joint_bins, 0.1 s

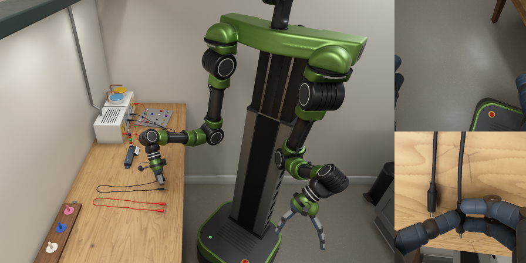R joints 23 -4 113 42 -105 113, 413 -284 24, -11 6 -99, -52 -86 0, 1, tips 0 -9 125, 12 9 129, -12 9 130. L joints 43 -17 144 45 -113 70, 362 361 152, 47 25 -85, 22 -96 -16, 126, tips 0 75 145, 12 -74 147, -12 -74 147. Torso joints 665. Base. Camera 1005 406 961, -64 -51 -58, -64 77 3

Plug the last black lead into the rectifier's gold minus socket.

131 123 135 127 129 116 0 128 128 128 128 128 128 128 128 128 128 128 128 128 128 128 255 128 128 128 128 128 128 128 128 128 128 128 128 128
